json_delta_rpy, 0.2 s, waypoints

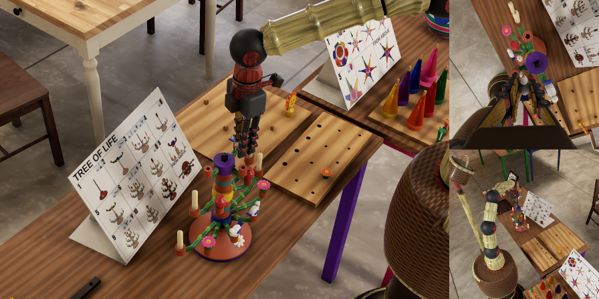R 426 479 367, -1 -1 -100, 97 -23 -1, 19. Base. Camera -284 1311 1387, 49 -53 -69, -71 -71 4

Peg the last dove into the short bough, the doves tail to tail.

{"arm": {"position": {"x": 16.4, "y": 45.9, "z": 19.8}, "rotation": {"roll": 0.3, "pitch": -0.3, "yaw": 12.5}, "grip": 0.08}, "base": {"forward": 0.1, "left": 0.0, "turn_left": 0.0}}
